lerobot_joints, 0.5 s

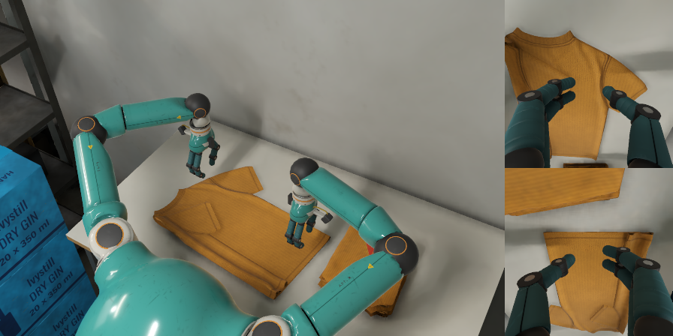R joints 125 53 -75 104 104 -92 -101, 472 -57 111, -1 0 -100, -100 -1 1, 40, tips 0 -29 145, 12 28 147, -12 28 146. L joints 132 87 -96 99 -73 87 37, 522 331 115, 0 1 -100, 100 0 0, 40, tips 0 29 145, 12 -28 146, -12 -28 147. Torso joints 352. Camera -362 -589 1327, 55 46 -70, 60 -80 -5
{"right_j1.pos": 125.4, "right_j2.pos": 53.2, "right_j3.pos": -75.2, "right_j4.pos": 104.0, "right_j5.pos": 103.9, "right_j6.pos": -92.4, "right_j7.pos": -101.4, "right_grip.pos": 32, "right_thumb_x.pos": 0.0, "right_thumb_y.pos": -29.1, "right_thumb_z.pos": 145.2, "right_index_x.pos": 11.5, "right_index_y.pos": 28.0, "right_index_z.pos": 146.5, "right_middle_x.pos": -11.5, "right_middle_y.pos": 27.6, "right_middle_z.pos": 146.4, "left_j1.pos": 131.7, "left_j2.pos": 87.4, "left_j3.pos": -95.9, "left_j4.pos": 98.7, "left_j5.pos": -72.6, "left_j6.pos": 87.4, "left_j7.pos": 37.4, "left_grip.pos": 32, "left_thumb_x.pos": 0.0, "left_thumb_y.pos": 29.2, "left_thumb_z.pos": 145.2, "left_index_x.pos": 11.5, "left_index_y.pos": -27.5, "left_index_z.pos": 146.2, "left_middle_x.pos": -11.5, "left_middle_y.pos": -27.9, "left_middle_z.pos": 146.6, "t1.pos": 352.0}

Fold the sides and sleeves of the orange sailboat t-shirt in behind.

{"right_j1.pos": 123.3, "right_j2.pos": 49.7, "right_j3.pos": -76.7, "right_j4.pos": 92.7, "right_j5.pos": 100.5, "right_j6.pos": -91.9, "right_j7.pos": -110.1, "right_grip.pos": 32, "right_thumb_x.pos": 0.0, "right_thumb_y.pos": -29.3, "right_thumb_z.pos": 145.2, "right_index_x.pos": 11.5, "right_index_y.pos": 28.1, "right_index_z.pos": 146.5, "right_middle_x.pos": -11.5, "right_middle_y.pos": 27.1, "right_middle_z.pos": 146.5, "left_j1.pos": 128.0, "left_j2.pos": 72.7, "left_j3.pos": -95.6, "left_j4.pos": 78.5, "left_j5.pos": -72.5, "left_j6.pos": 85.7, "left_j7.pos": 31.0, "left_grip.pos": 32, "left_thumb_x.pos": 0.0, "left_thumb_y.pos": 29.6, "left_thumb_z.pos": 145.0, "left_index_x.pos": 11.5, "left_index_y.pos": -27.9, "left_index_z.pos": 146.2, "left_middle_x.pos": -11.5, "left_middle_y.pos": -28.1, "left_middle_z.pos": 146.0, "t1.pos": 352.1}
